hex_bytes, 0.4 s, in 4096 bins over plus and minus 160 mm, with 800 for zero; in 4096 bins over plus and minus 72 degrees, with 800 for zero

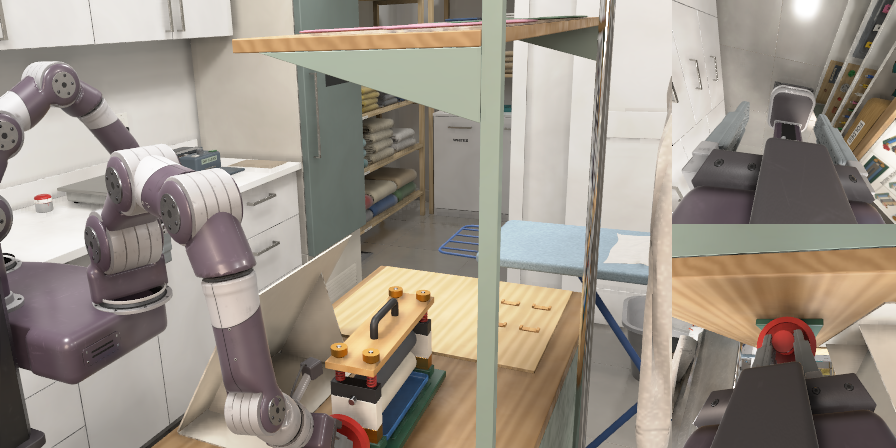R -31 630 902, 43 69 58, -88 19 43, 29. L -475 515 1539, 0 100 0, 89 0 -46, 94. Base. Camera 693, -1 28 96, 100 5 0

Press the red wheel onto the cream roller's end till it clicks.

7B27FE85B8047F97FDCD2800800800800800800000800800800
